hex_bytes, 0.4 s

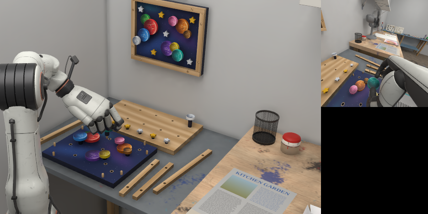R -158 750 1291, 24 92 32, 85 -5 -52, 22, tips 24 37 155, 24 96 156, 9 64 89, -14 60 79, -31 60 72. Base. Camera 886, 2 46 89, 100 -3 0

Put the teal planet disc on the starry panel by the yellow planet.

5738D996574D8009A7F3B800800800800800800800800800800800800800800800800800800
